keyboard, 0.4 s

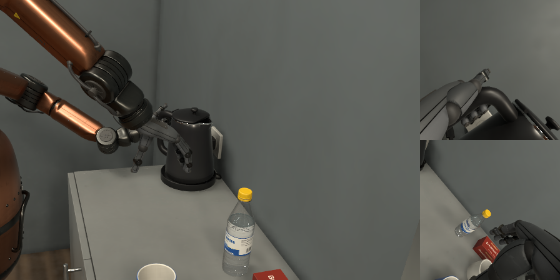R -60 420 829, 1 100 0, 94 -1 34, 81, tips 13 -11 103, 18 89 104, 3 90 106, -11 90 102. L -71 548 1410, 91 -28 -31, -30 5 -95, 0, tips 52 -82 67, 18 -36 69, 4 -38 66, -10 -39 62. Camera 725, 4 39 92, 100 -9 0

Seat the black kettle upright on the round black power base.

L> r11
